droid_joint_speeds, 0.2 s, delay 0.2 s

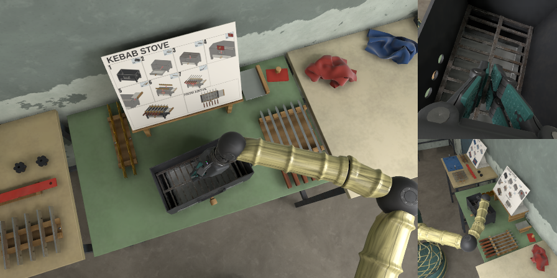R joints 100 54 80 105 115 64 -44, 737 -161 118, 0 49 -87, 100 -1 0, 8. Torso joints 530. Base. Camera 540 -104 1221, 26 -13 -96, -43 -90 0

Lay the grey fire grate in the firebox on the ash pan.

[-0.02, 0.00, 0.00, 0.00, 0.00, -0.03, -0.01, 0.77, 0.000, 0.000, 0.000, 0.00]
